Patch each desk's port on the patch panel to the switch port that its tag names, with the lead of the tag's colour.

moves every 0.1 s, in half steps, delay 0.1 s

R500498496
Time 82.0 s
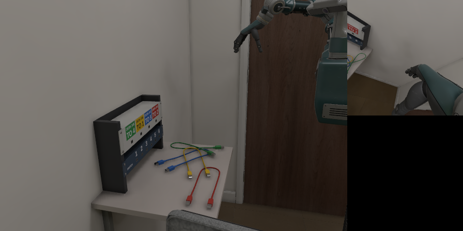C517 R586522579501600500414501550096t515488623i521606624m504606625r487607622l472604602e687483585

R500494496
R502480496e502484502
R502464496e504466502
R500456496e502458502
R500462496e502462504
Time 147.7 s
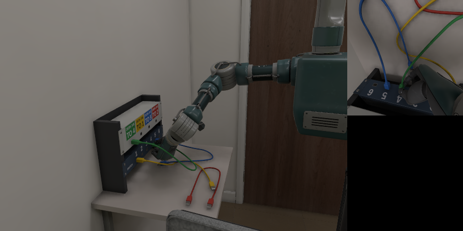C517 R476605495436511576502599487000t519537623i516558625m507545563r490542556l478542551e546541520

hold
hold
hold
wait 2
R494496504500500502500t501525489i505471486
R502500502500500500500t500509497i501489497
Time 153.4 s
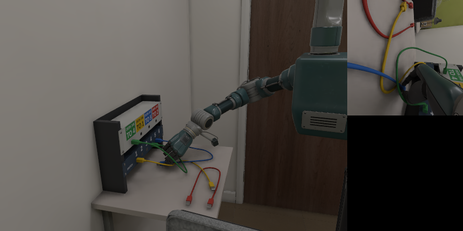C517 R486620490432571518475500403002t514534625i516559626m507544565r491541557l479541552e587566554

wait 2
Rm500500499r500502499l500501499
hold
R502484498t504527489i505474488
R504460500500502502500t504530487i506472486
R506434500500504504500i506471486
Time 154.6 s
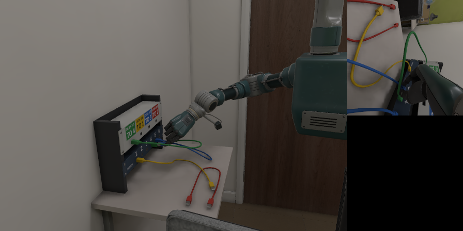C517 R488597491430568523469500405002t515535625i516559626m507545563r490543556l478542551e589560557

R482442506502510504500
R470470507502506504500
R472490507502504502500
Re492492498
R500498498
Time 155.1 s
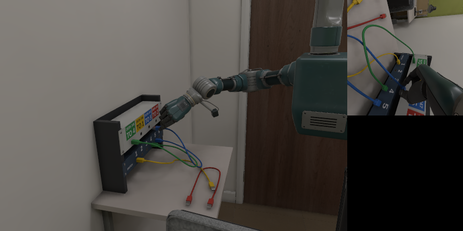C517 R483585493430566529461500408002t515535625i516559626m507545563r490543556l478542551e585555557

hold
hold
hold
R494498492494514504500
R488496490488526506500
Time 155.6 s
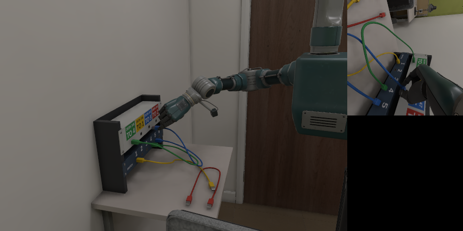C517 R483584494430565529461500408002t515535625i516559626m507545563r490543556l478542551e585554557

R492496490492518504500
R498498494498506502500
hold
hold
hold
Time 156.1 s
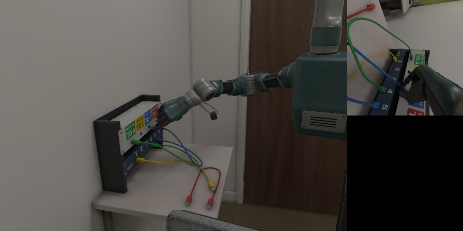C517 R481584492433566534450494413002t515535625i516559626m507545563r490543556l478542551e583560555

R500498498
hold
R498498498
R494498500
R492498500
R494500498
R496502498
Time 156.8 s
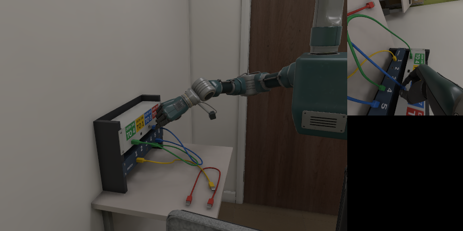C517 R480584493432565534450494413002t515535625i516559626m507545563r490543556l478542551e583559554

R496500500
R492498502
R490496506
R490498506
hold
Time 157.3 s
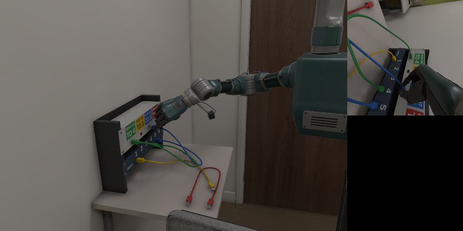C517 R479583493432566533451494413002t517535625i516559626m507545563r490543556l478542551e582559554

hold
Rt499529487
hold
R500500504t498527489i505473488
R504500502t498526489i505474488
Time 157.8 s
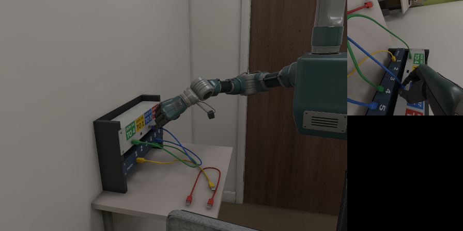C517 R479583493432566533451494413001t518535624i516559626m507545563r490543556l478542551e582559554

R508502500t499526490
R512500496t500525490i505475488
R510500494498500498500i504475489
R508500494498500496500
hold
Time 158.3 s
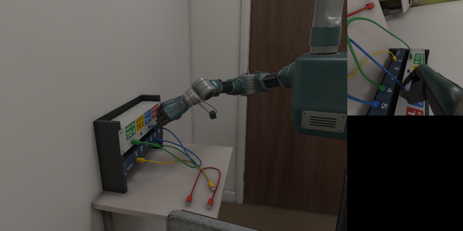C517 R481584493433566533451494413002t515535624i516559626m507545563r490543556l478542551e583559555

Rt502524491
Rt505523491
Rt508523492
Rt511523491
Rt511516495i499485494m500501499r500500499
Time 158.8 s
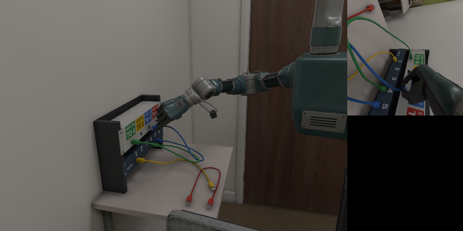C517 R481584493434567533450494413000t508536624i519558626m507545563r490543556l478542551e583559555

R500500498500500500500t506506498i498496498
R500500500i499495498
Rt504506499i500494498
Ri500495499m500499501
Rt501505499i500495498r499500500
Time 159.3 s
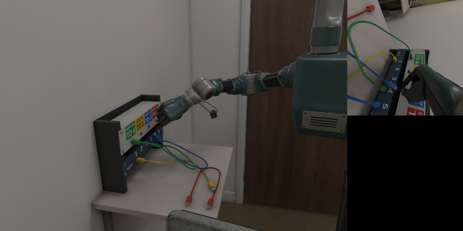C517 R482584493434567533450494413000t514542623i517553624m507546562r490543555l478542550e583559555

Rt501500501i500500501m499498512r500497511l501497509
Rt501501501i500499501
Rt501502501
Rt501501500
Rt501507498i501493498m500500499r500500499l500500499
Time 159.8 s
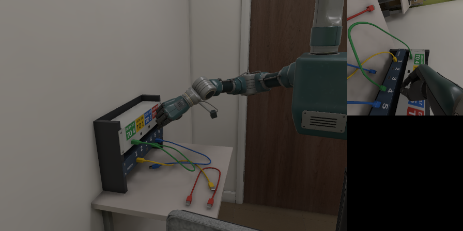C517 R482584493434567533450494413000t514541625i516553626m506543573r490540566l479539559e583559555

Rt501505498i501495498m500500497r500500497l500500498
R500502494500498500500r500500498
R501516478502490498500t501500499i500500499m500500499
R501532460504480496500t501492500i499507500m500500502r500500501l500500501
R499546448504470494500t501487500i499512500m500500503r500500502l500500502
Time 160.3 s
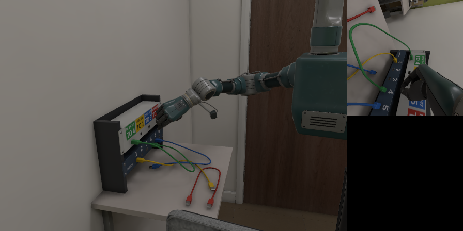C517 R482585491433567531453494412000t514541624i517553625m506543571r490540564l479539557e583559555

R499556444504466492500i498512500
R503564458504470494500t500493500
R505566476502476496500i499503500
R502564498500482496500
R496558510500486498500e498490502
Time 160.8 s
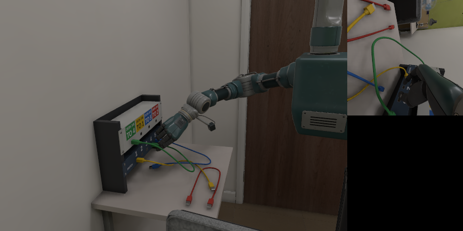C517 R482599480430570517476500403010t515529624i515565625m506544574r490540566l478539559e579560552

R492548518500488500500
R490534518500490500500
R494518512
R498504502
hold
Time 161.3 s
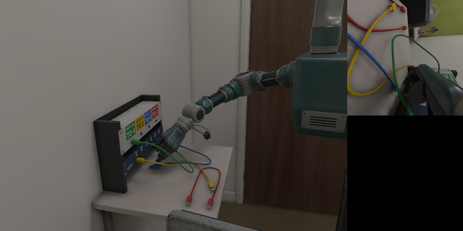C517 R480612484430571509487500401011t515528624i515565625m506544574r490540566l478539559e578557552

hold
hold
hold
R500516498500496494500t500499500
R498530498500492490500
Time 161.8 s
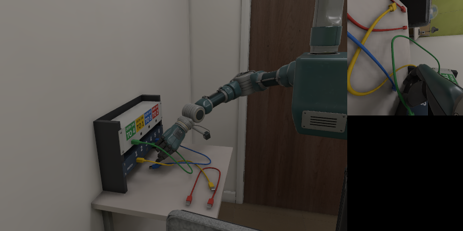C517 R480612484430571509487500401011t515528624i515565625m506544574r490540566l478539559e578557552

R496532498498494492500
R498528498t500499501
R500518498t500500501
hold
hold
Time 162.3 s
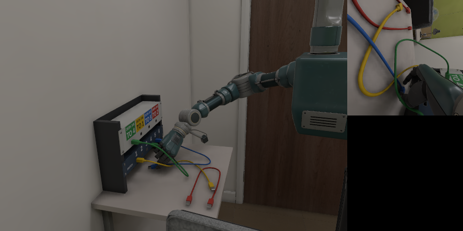C517 R479619484434575506491500400012t514527625i515565625m506544574r490540566l478539559e575558550

hold
Rt501505499i500498500
Rt501507499i501496500
hold
Rt500504500i500496500
Rt500503500i500496500
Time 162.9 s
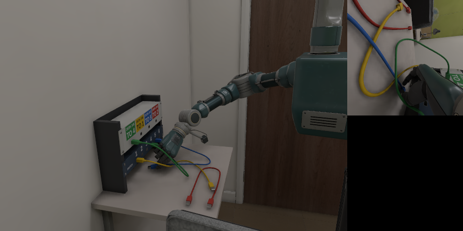C517 R479620484434574506491500400004t515533624i516562625m506543574r490540566l478539559e575558550

Rt500503500i500496500
Rt500504500i500496500
Rt501503499
Rt501509497i501491497m500500498r500500498l501500498
Rt501509497m500500497r500500497
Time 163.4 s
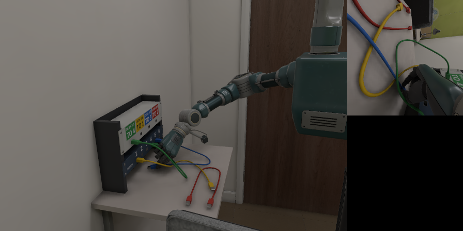C517 R479620484434574506491500400001t515535625i516559626m506543574r490540566l478539559e575558550

Rm500500497l501500497
Ri501494498m500500497r500500497
Rm500500497r500500497l500500498
Rm500500497r500500497l500500498
Rm500500497r500500497l500501498
Rl500500498
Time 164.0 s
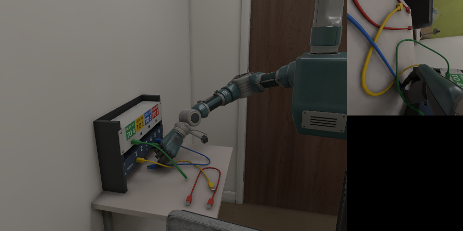C517 R479620484434574506491500400000t515538624i516556625m506544568r490540560l479539555e575559550

Rt501503499i501498499m501500500r500501500l501500500
Rt500496500i499504500m500499503r500500503l500500502
Rt500491501i499508501m500498505r500499504l500500506
Rt500491501i498509501
Rt500492501m500500502r500500502
Rt501495500i500502500m500501502r500500502l500500501
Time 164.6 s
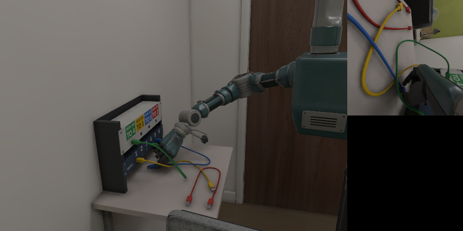C517 R479620484434574506491500400004t515533624i516561625m506542571r491539562l479539558e575559550

hold
Rm500501502r500500502
Rt500499500r500501501
hold
R498500498502498502500t500501500
R494502498502498504500
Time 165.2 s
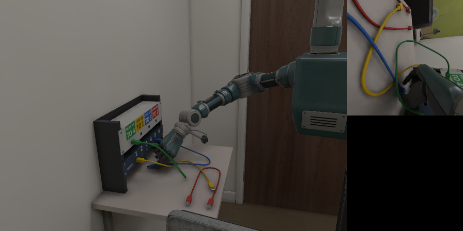C517 R479620484434574506491500400012t515526624i515565626m507544574r491540565l478539559e575559550

R492502496500500504500r499500501
R492502496500500504500
R496500496500500504500t500501501
Rt499501501
Rt499502500
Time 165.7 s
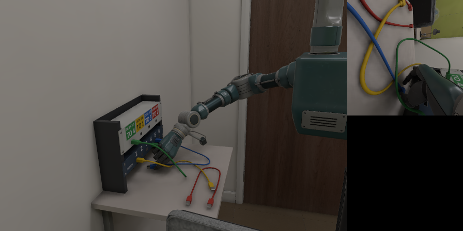C517 R477620484431572506491500400011t516527624i515565626m507544574r490540566l478539559e575560549

hold
hold
hold
R500502500500494502500t500504500i500497500
R498502502500488504500t500506500i500495500e502510498
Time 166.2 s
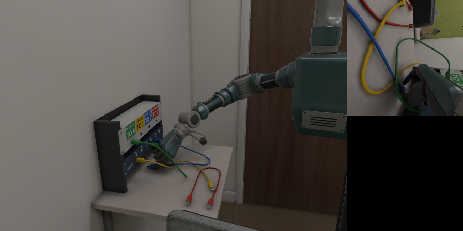C517 R477620484431572506491500400010t515529625i515565626m507544574r490540566l478539559e575560549

R498502504500488504500i500495500
R498500502500490504500t500505500i500494500
R498500500500494502500t500505499i501495499
Rt501512496i502487496m500500497r500501498l501500498
R500500496t502520493i504481493r500500497
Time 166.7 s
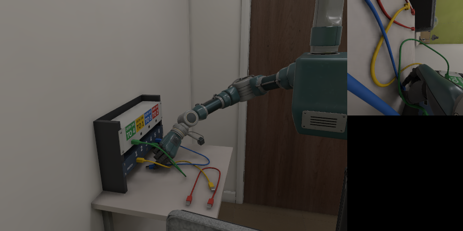C517 R476620485428570500499500400003t515534625i515560626m507544574r490540566l478539559e576563549

Rt502520493i504480493m500500497l501500497
Rm500500497r500500497
Rm500500497r500500497l501500498
Ri500481492m500500497r500500497l500500498
hold
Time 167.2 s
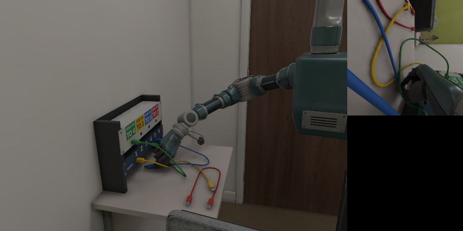C517 R476620485428569500499500400000t514539624i519555625m507544569r490540562l479539556e576563549

R504500498m500500497r500501497l500500498
R514500494500500498500
R526498495500500494500m500500497r500501497l501501498
R532498495500502492500t503514495i502488495m500500497l500501498
R532498495500502494500t503508497i501493497r500501498
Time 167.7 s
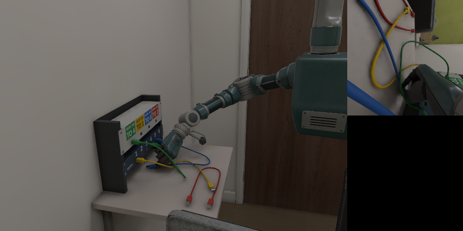C517 R479620485430571500499500400000t513539624i516555625m507544566r490541558l479540553e577561550

R520500495t503507498i501494498m500501498l500501499
R506500496500500498500r500502499e498492502
Rm500501500e496494500
hold
hold
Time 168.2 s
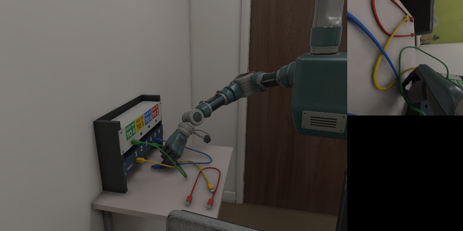C517 R483620485432573501498500400000t513538624i516556625m507545563r490542556l478541551e578558552

Rt502508497i501492497
hold
Rt502504499i500497499m500500502r500499502l500500501
Rt502495500i500505500m500499503r500499504l501497503
Rt502489500i499511500m500499506r500499506l501497506
Rt501489500i499511500m499499508r500499504l500499506
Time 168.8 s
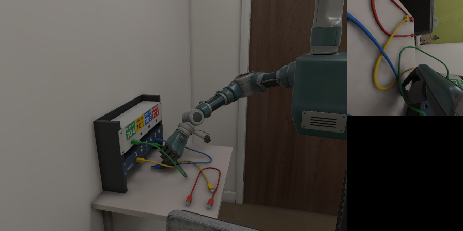C517 R483620485432573501498500400000t514536624i516558625m507545566r490542559l479540554e578558552

Rt501490501
Rt500494501i499502501m500499504r500500502l500500503
Rm500500502
Rt500498500r500500502
Ri500499499r500500502
hold
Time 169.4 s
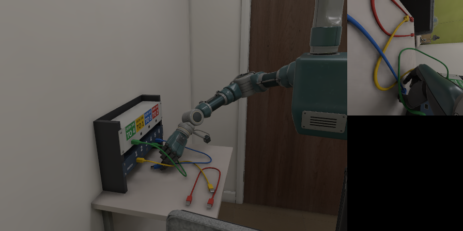C517 R483620485432573501498500400016t515524624i515567626m506544574r490541565l478539560e578558552

Rt500501500r500499501
R498500496t501501500r500499501
R494500496500498502500t501502500
R490498496500496504500
R492498498500496502500t500502500
R494500498500496500500
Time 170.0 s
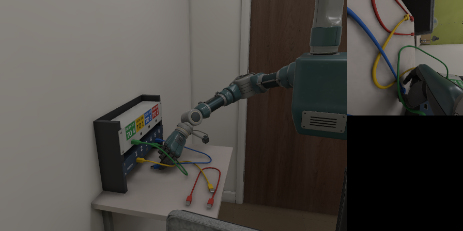C517 R482620484431572500500500400014t516526624i515566625m506544574r490540566l479539560e578560551

R496500496
Rt499501500
hold
Rt499500500
hold
R498498500500498502500
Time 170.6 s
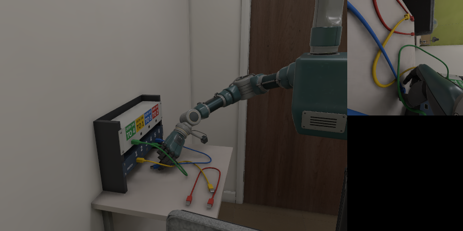C517 R481620484431572499501499400012t515528624i515566625m506544574r490540566l479539560e578561551

R494498502500496502500
R496500502t499499500
hold
hold
hold
R494498500502496500500
